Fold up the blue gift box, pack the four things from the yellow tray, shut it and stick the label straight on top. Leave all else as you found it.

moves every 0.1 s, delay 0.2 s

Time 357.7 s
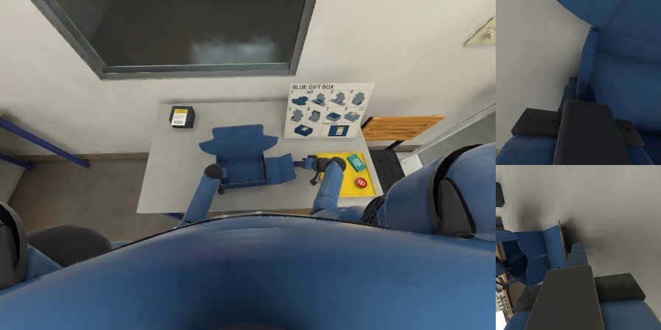C566 R559722351440571537578562507000e558649266 L460726340494592538599503510014e444650244 E494566

R479498499498500512533
R475499498498499513524
R475498499499500511500
R475499499499500509500
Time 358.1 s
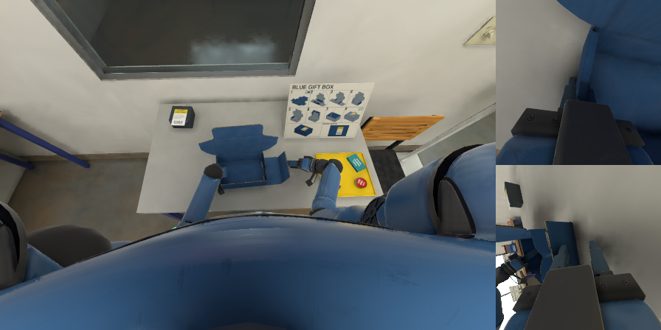C566 R551720350429560536566575506057e558649268 L460726340494592538599503510014e444650244 E494566

R484500500499500506500
hold
hold
hold
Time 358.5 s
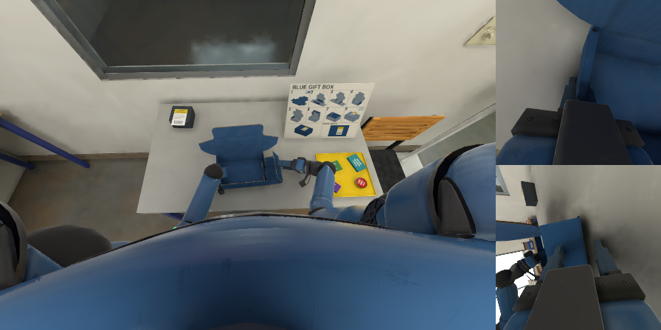C566 R543720349422552535557582505059e558649268 L460726341494592538599503510014e444650244 E494566

hold
R490501501
R482500500
R481495500
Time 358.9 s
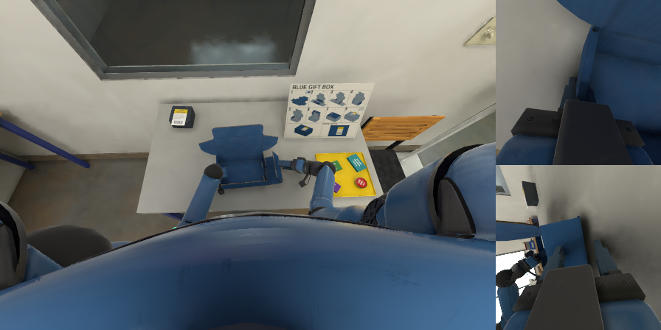C566 R542720349422552535557582505059e557649267 L460726340494592538599503510014e444650244 E494566

R484489500
R486486501
R486485501500500500500
R483487501501500498500
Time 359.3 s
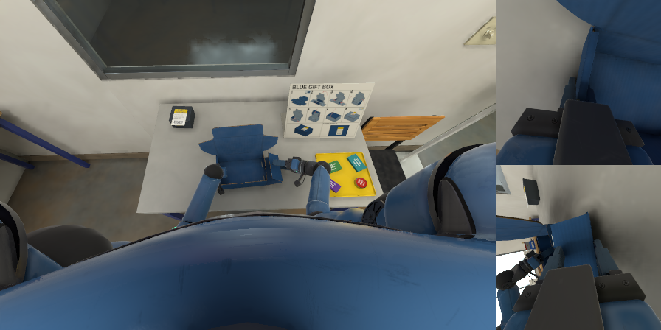C566 R535716349422552535557582505060e554650262 L460726341494592538599503510014e444650244 E494566

R480491501501500496497
R478496500500500493500
R477501499500500491500
R477504499501500488496
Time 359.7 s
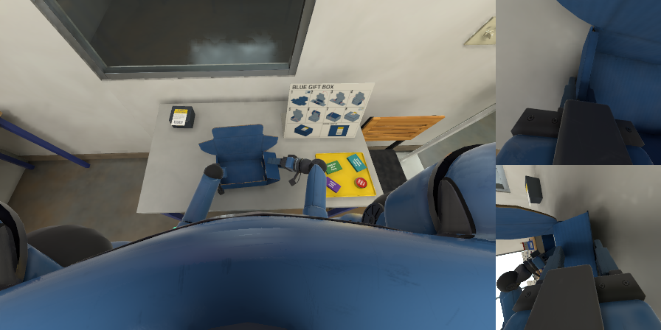C566 R528711349425556536562578506060e551650255 L460726341494592538599503510014e444650245 E494566

R479505499501500485490
R484507500501500484500
R489510501502500484494
R495512501502500484500
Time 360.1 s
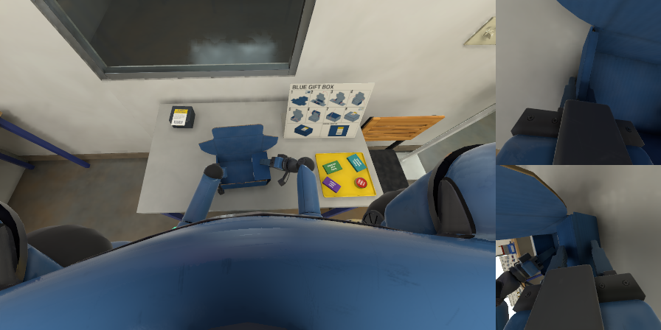C566 R518712348438570537577564507048e551650249 L460726341494592538599503510014e444650245 E494566

R496513501501499485490
R497514501500499484500
R497513501500500485490
R500511501501500485500
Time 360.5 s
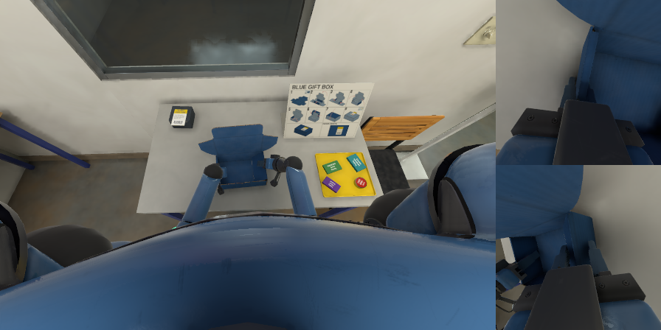C566 R517715348459582539591541509036e551650248 L460726341494592538599502510014e443650245 E494566

R501511501501500485500
R503514502500500485500
R506517502500500484507
R508518502501500484500
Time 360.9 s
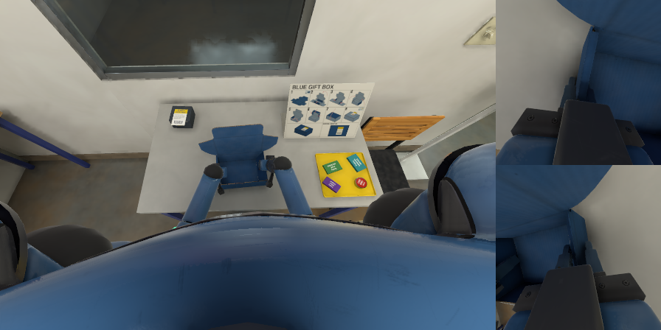C566 R519717348480589542598518509027e552650250 L461726341494592538599502510014e444650245 E494566

R509517502501500485500
R507512502500500490500
hold
R503504501
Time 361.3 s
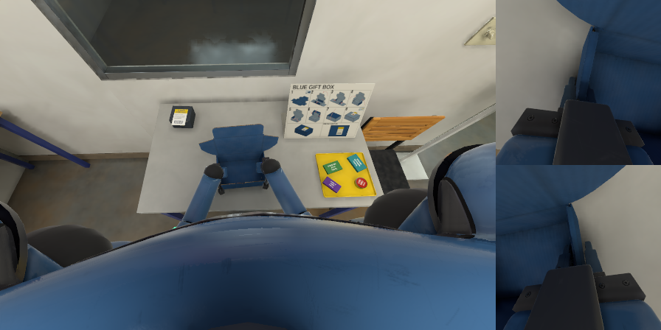C566 R521723348499590543599496509035e552650253 L461726341494592538599502510014e444650245 E494566

R503504501499500499465
hold
hold
hold
hold
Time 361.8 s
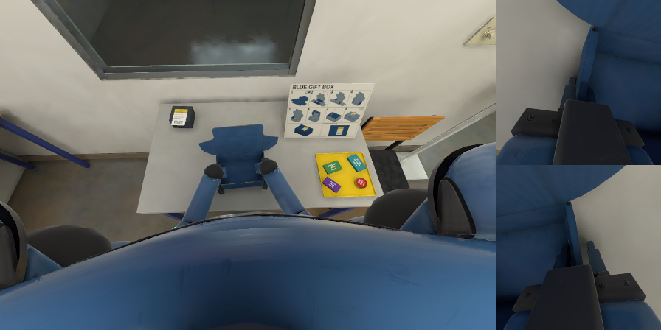C566 R521723348501590543599495509032e551650253 L461726341494592538599502510014e444650245 E494566

hold
hold
hold
hold
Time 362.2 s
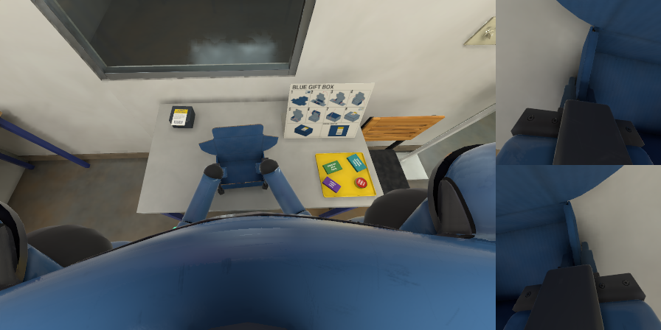C566 R521723348499591542600497509015e551650253 L461726341494592538599502510014e444650244 E494566

hold
hold
hold
R503507501500500497506
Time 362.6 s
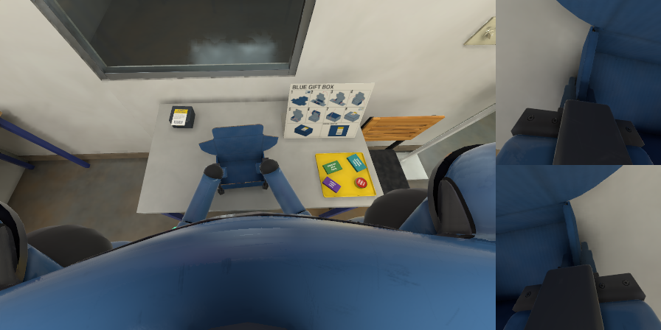C566 R521723348499591542600497510014e551650253 L460726341494592538599502510014e444650244 E494566

R503511501
R503515501
R504518500
R504522500500501497500
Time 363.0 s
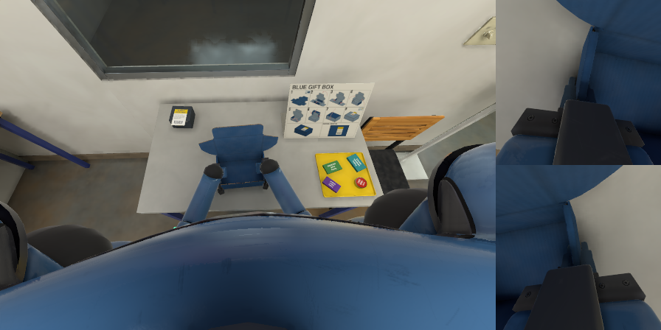C566 R520724349498591542599497510014e551650254 L460726341494592538599502510014e444650246 E494566

R503523500500500498506
R503522500
hold
hold
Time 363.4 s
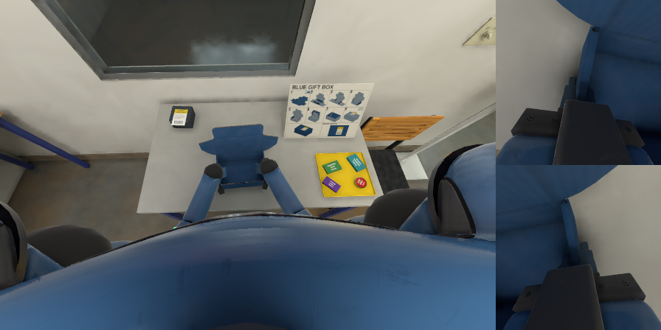C566 R521725349500591541600496509016e551650255 L460726342494592538599502510014e444650246 E494566

hold
hold
hold
hold
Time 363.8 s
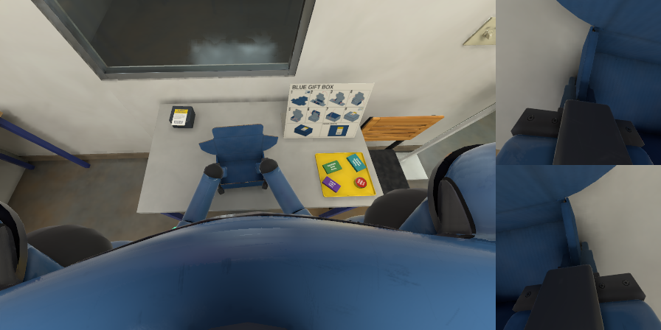C566 R521725349500591541600496509015e551650255 L460726342494592538599502510014e444650246 E494566

R502514501502500499514 L498509499502499503514
R502508501502500499521 L499506499501500502522
R502501502502500499500 L500500498501500502500
R501493502 L500492498501500501500
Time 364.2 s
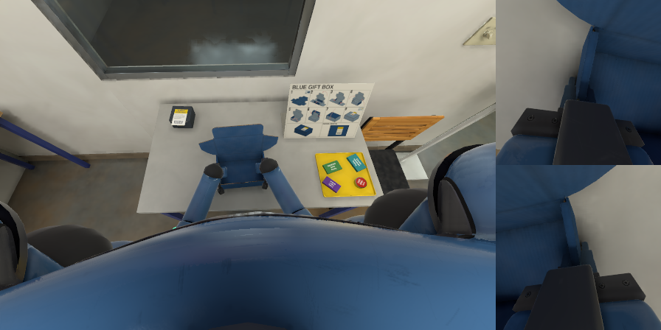C566 R521725348499592539600497509015e551650254 L461725341495593537599502510014e444650245 E494566

R501477500503500500500 L500477496501500501500
R501463496 L500462495
R501457494 L500456494
R504459493501500500507 L499457495501502500500
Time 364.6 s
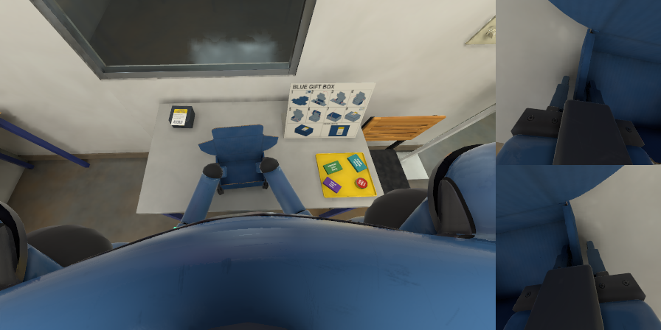C566 R521718346499592540600497509036e552650249 L461718338494593537599502510036e443650239 E494566

R520470495500500501500 L497467499501508499500
R538483496498500501508 L494479502502514498503
R549493497497499500500 L492487503503517498500
R553499497497499499507 L493490502503518498500
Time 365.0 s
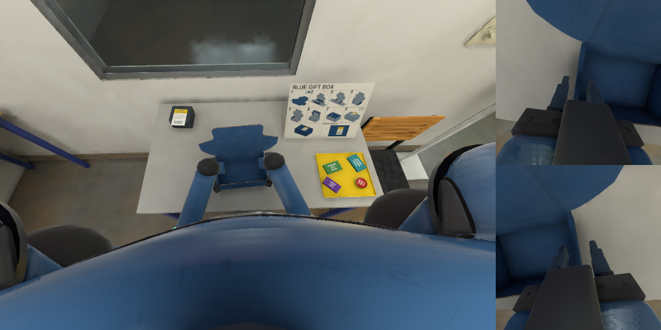C566 R527702344498591541600498509050e554650244 L460702337498592539600501501036e442650236 E494566

R554503496497500498500 L494491502503518498500
R554504495497500497508 L494491502503517498500
R554505495496499497500 L494492501503517498500
R555505495496499498507 L494492501503518497500
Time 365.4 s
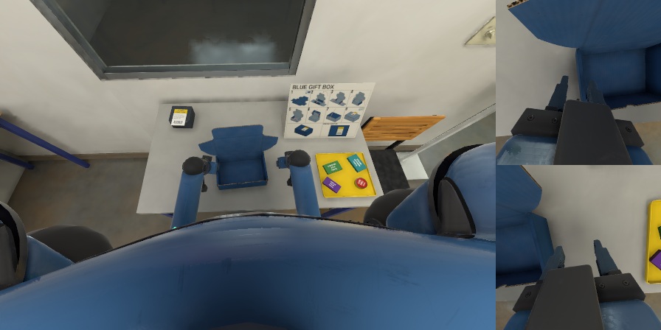C566 R550702342499593537599497510065e550649241 L457697338512590542597499474039e443650234 E494566

R555505496496500498500 L494492502503518497500
R554506495496500499503 L494492502503517498500
R554506494496499500500 L493491501502517498500
R554505494496499500500 L492490501503518498500
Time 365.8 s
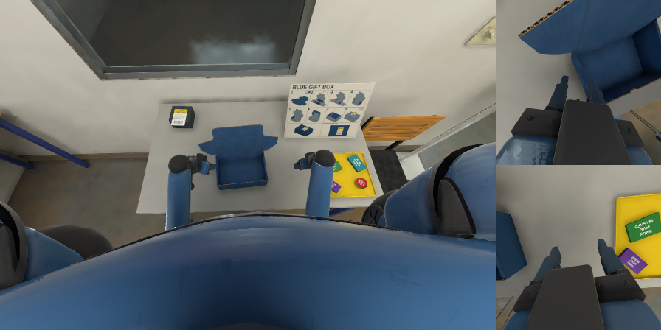C566 R574704340501595531599495512077e549650247 L454693338527587540586497449039e444650236 E494566

R554504493497499501500 L490489501503518498500
R554504492497498501500 L490489500503517498500
R554504492497498501500 L491490501504517498500
R553503491497498502500 L492491500504518497500
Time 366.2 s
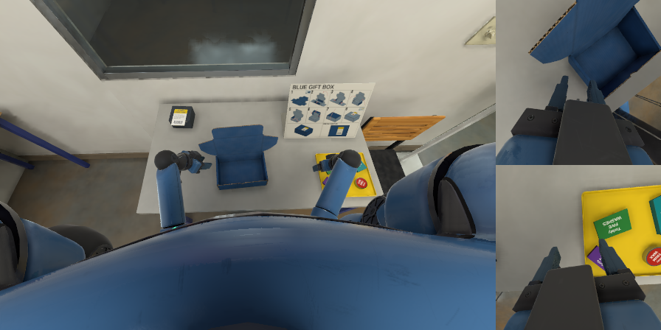C566 R597706336498596527599498514076e554650257 L450688339541584535569497428039e444650242 E494566

R553503491498498502500 L492491500503517497500
R553503490498497501500 L492492500503514498500
R553502489499497501500 L495496500501509499500
R552501488499497500500 L499499500
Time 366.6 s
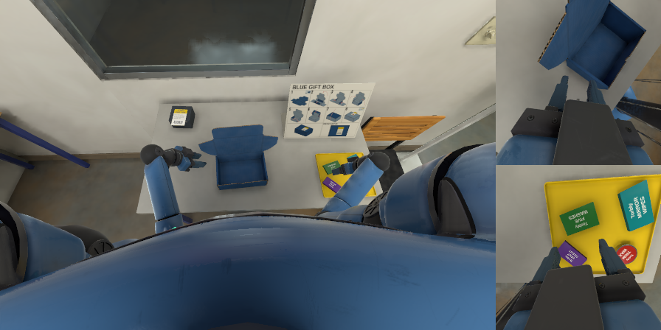C566 R621707332494597524598502518076e566648266 L446684339552581528548499412039e441650249 E494566

R552500488500497499500 L501500500500500500500
R552500488501497499500
R546500488501498498500 L500500499
R536500490500499498500
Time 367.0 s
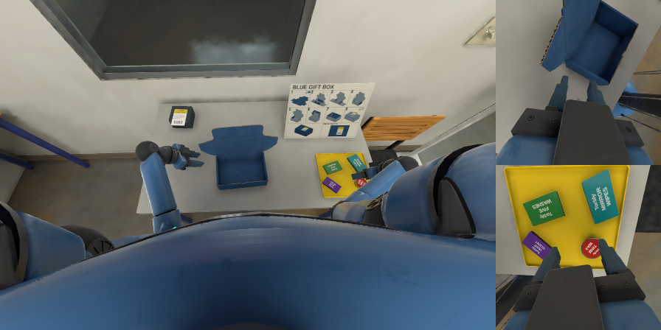C566 R644708327492597523597502523076e583642272 L446683339554580525543499410039e441650250 E494566

R520499495 L499500500
R506499499500500499500
R500500500
hold
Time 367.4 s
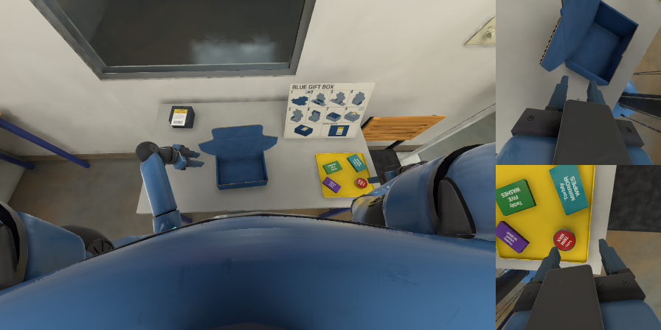C566 R656708324493597523597501525076e590638274 L446683339554580526544499410039e440650250 E494566

hold
hold
L501500499
L502500499
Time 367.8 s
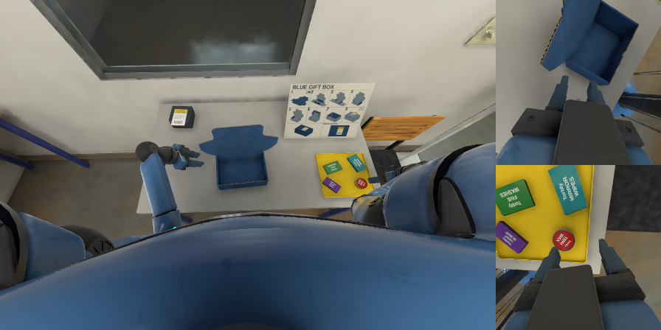C566 R657708324494597523597500524076e590638273 L446683339554580526544499410039e441650250 E494566

hold
L500500499
hold
hold
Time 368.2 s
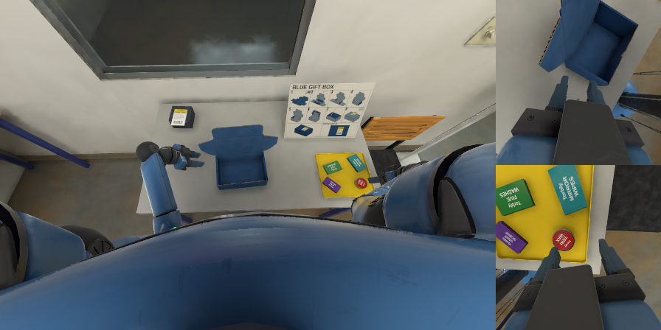C566 R657708324494597523597500524076e590638273 L446683338554580526544499410039e441650249 E494566

B500499503
B501493516
B503486533
B504480546
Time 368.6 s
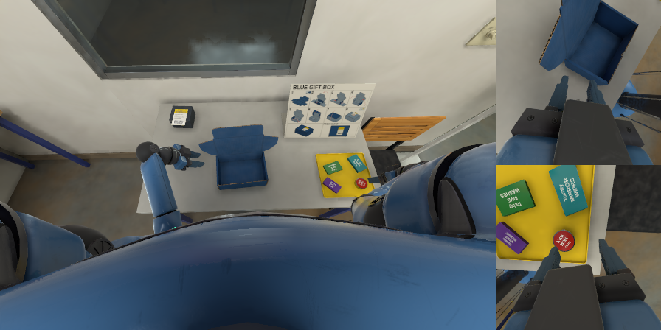C566 R657708324494597524597500524076e591638274 L446683339554580526544499410039e442650250 E494566

B504479548
B504482541
B503489526
hold
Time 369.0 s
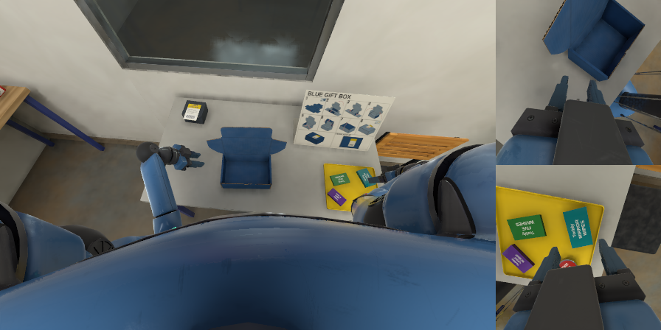C566 R656709324494597523597500524076e589638273 L446683338554580526544499410039e440650249 E494566

hold
hold
hold
hold
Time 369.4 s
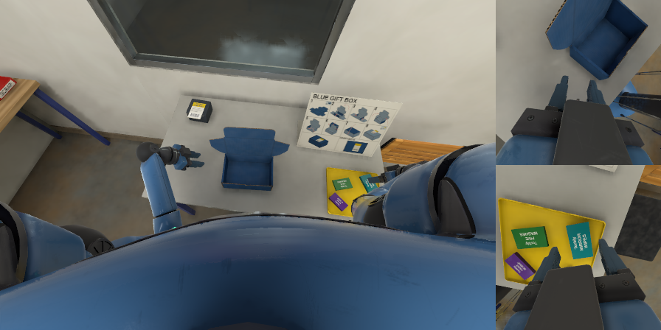C566 R657708324494597523597500524076e591638274 L447684338554580526544499410039e442650249 E494566

hold
hold
hold
hold
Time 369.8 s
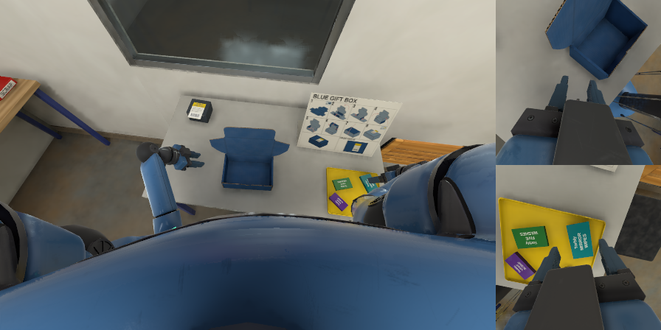C566 R656708324494597523597500524076e590638273 L446683338554580526544499410039e440650249 E494566

E499500
E484499
E456496
E422493
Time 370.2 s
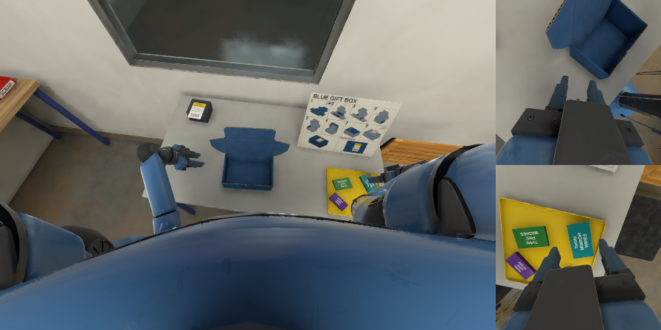C566 R655708326494597523597500526076e590638275 L445683338554580526545499411039e441650248 E493566

E395490
E382489
E385489
E406491
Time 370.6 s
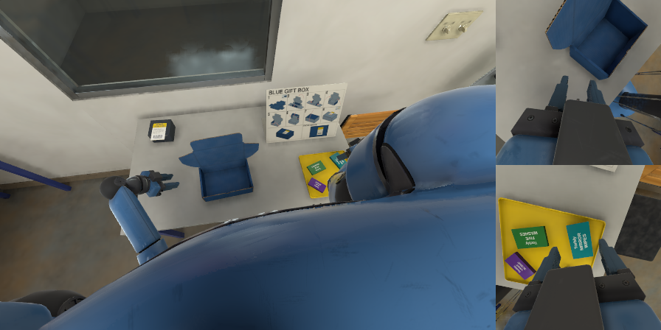C564 R608709379485597519579500561076e567639306 L409684308539580545576499435039e440650224 E470564

E441495
hold
hold
hold
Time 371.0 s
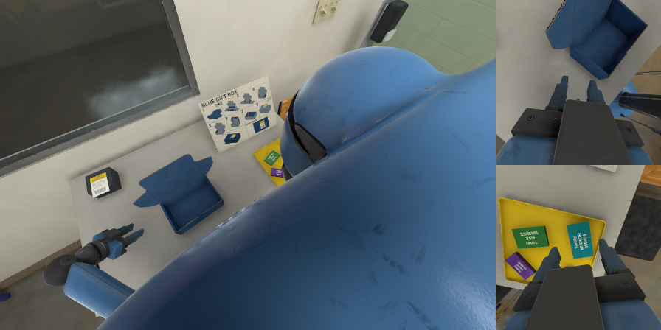C562 R556709406480597513555500583076e541639324 L390684275523580555593499463039e446651206 E452562

hold
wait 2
R499512500
R497524501500500500503
R496529501
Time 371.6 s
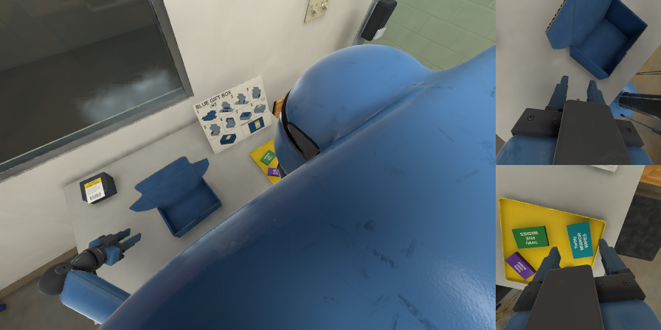C562 R554710407480597513554500584076e540639325 L390685274522580556593499464039e447651205 E451562

R497528502
R497522501
R497515501
R497513501
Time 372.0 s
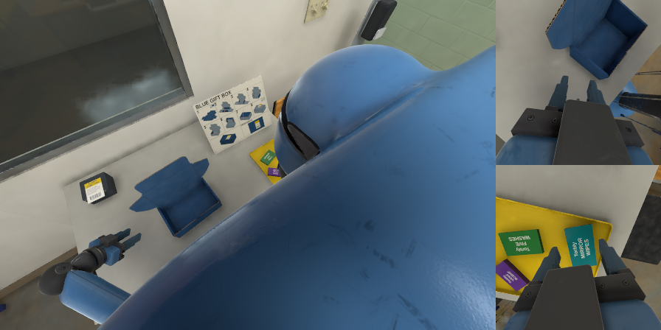C562 R552723407479597513554500584079e540637329 L390684274522580556593499464039e447651205 E451562

R497511502
R499506501
R500502500
hold
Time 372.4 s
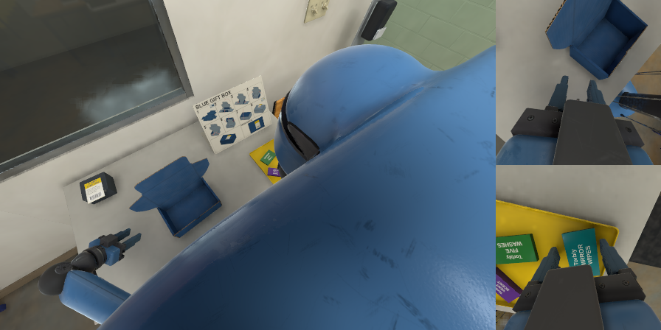C562 R551728408479597513554500584079e541634333 L390685274522580556593499464039e447651205 E451562

R500500500500500500460
R500500500500500500460
R500500500500500500460
R500500500500500500460
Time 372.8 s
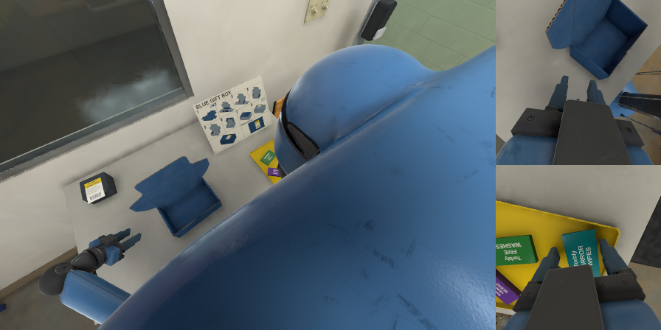C562 R551728408480597513554500584073e541634332 L390685274522580556593499464039e447651205 E451562

R500500500500500500460
R500500500500500500490
R500499500500500500490
R500491500500500500490
R500482500
